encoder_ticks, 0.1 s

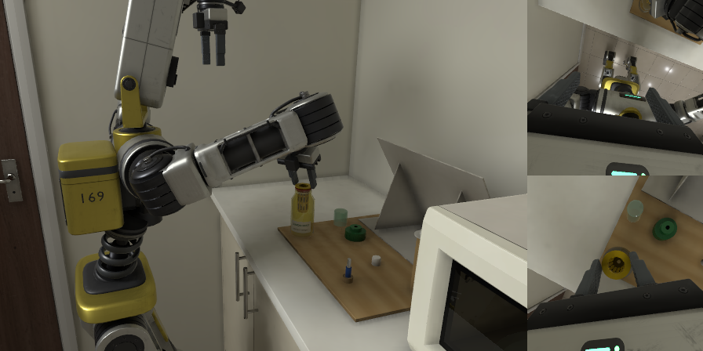R joints 115 20 -107 101 -88 61 50, 481 12 1077, 37 23 -90, 53 -85 0, 47. L joints 170 22 -115 79 -21 115 -124, 256 112 1405, 0 0 -100, 0 -100 0, 110. Torso joints 443. Base. Camera -68 -926 1428, 39 87 -30, 91 -41 1
3354,2276,836,3192,1045,2741,2616,47,3978,2301,738,2946,1811,3360,640,110,443,0,0,2048

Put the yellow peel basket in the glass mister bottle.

3354,2276,836,3193,1044,2741,2616,61,3978,2301,738,2946,1811,3360,640,110,443,0,0,2048
